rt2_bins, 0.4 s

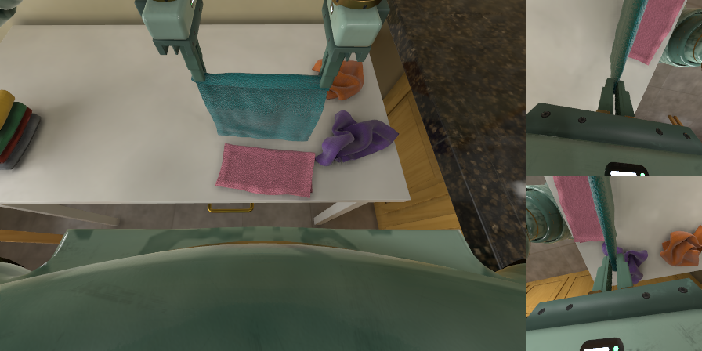R 437 -113 1028, 0 0 -100, 100 -1 0, 9. L 447 117 1031, 0 0 -100, -100 1 0, 5. Base. Head 0 69. Camera 144 0 1292, 36 0 -93, 0 -100 0

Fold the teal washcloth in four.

0 123 128 136 127 129 128 243 123 128 137 128 128 128 244 128 128 128 128 128
